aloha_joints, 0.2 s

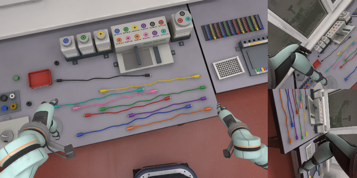R joints 25 34 -28 136 47 -124 51, 428 -203 881, 22 -44 -87, 89 45 0, 61, tips 13 -11 103, 13 89 104, 5 37 63. L joints 13 118 14 112 124 -75 55, 446 369 1152, 0 0 -100, -100 0 0, 61, tips 13 11 103, 13 -89 104, 5 -37 63. Torso joints 224. Base. Camera 332 173 1801, 25 -3 -97, -12 -99 0
[0.235, 2.052, 0.250, 1.956, 2.165, -1.315, 0.961, 0.75, 0.013, 0.011, 0.103, 0.013, -0.089, 0.104, 0.005, -0.037, 0.063, 0.429, 0.599, -0.487, 2.381, 0.826, -2.162, 0.897, 0.75, 0.013, -0.011, 0.103, 0.013, 0.089, 0.104, 0.005, 0.037, 0.063, 0.224, 0.000, 0.000, 0.000]

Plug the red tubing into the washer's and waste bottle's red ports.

[0.245, 2.043, 0.248, 1.958, 2.164, -1.328, 0.965, 0.75, 0.013, 0.010, 0.103, 0.013, -0.089, 0.104, 0.005, -0.037, 0.063, 0.429, 0.596, -0.487, 2.384, 0.827, -2.169, 0.899, 0.75, 0.013, -0.010, 0.103, 0.014, 0.089, 0.104, 0.005, 0.037, 0.063, 0.224, 0.053, 0.000, 0.033]
